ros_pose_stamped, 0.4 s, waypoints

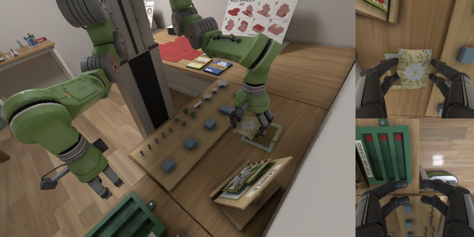R 388 -455 909, 0 4 -100, -100 -1 0, 22, tips 18 -19 131, 18 19 130, -18 19 131, -18 -19 130. L 558 -27 862, -1 0 -100, -100 -8 1, 65, tips 18 40 147, 18 -40 146, -18 -40 147, -18 40 146. Base. Camera 731 -429 1312, -60 43 -67, 70 69 -18
right_pose: {position: {x: 0.3884, y: -0.4551, z: 0.9094}, orientation: {x: -0.709, y: 0.705, z: 0.012, w: 0.013}}
right_gripper: {position: 0.0222}
right_thumb: {thumb_x: 0.0184, thumb_y: -0.0193, thumb_z: 0.1307}
right_index: {index_x: 0.0184, index_y: 0.0190, index_z: 0.1304}
right_middle: {middle_x: -0.0184, middle_y: 0.0194, middle_z: 0.1309}
right_ring: {ring_x: -0.0184, ring_y: -0.0189, ring_z: 0.1302}
left_pose: {position: {x: 0.5578, y: -0.0269, z: 0.8616}, orientation: {x: 0.734, y: -0.679, z: -0.002, w: 0.003}}
left_gripper: {position: 0.0645}
left_thumb: {thumb_x: 0.0183, thumb_y: 0.0401, thumb_z: 0.1466}
left_index: {index_x: 0.0184, index_y: -0.0404, index_z: 0.1465}
left_middle: {middle_x: -0.0184, middle_y: -0.0405, middle_z: 0.1467}
left_ring: {ring_x: -0.0184, ring_y: 0.0403, ring_z: 0.1463}
base: {forward: 0.0000, left: 0.0000, turn_left: 0.000}

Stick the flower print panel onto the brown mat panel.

right_pose: {position: {x: 0.3883, y: -0.4551, z: 0.9092}, orientation: {x: -0.709, y: 0.705, z: 0.013, w: 0.012}}
right_gripper: {position: 0.0218}
right_thumb: {thumb_x: 0.0184, thumb_y: -0.0200, thumb_z: 0.1309}
right_index: {index_x: 0.0184, index_y: 0.0191, index_z: 0.1304}
right_middle: {middle_x: -0.0184, middle_y: 0.0194, middle_z: 0.1301}
right_ring: {ring_x: -0.0184, ring_y: -0.0189, ring_z: 0.1301}
left_pose: {position: {x: 0.5881, y: 0.0328, z: 0.8607}, orientation: {x: 0.736, y: -0.677, z: 0.001, w: -0.001}}
left_gripper: {position: 0.0637}
left_thumb: {thumb_x: 0.0183, thumb_y: 0.0398, thumb_z: 0.1466}
left_middle: {middle_x: -0.0184, middle_y: -0.0404, middle_z: 0.1467}
left_ring: {ring_x: -0.0184, ring_y: 0.0404, ring_z: 0.1463}
base: {forward: 0.0001, left: 0.0001, turn_left: 0.000}
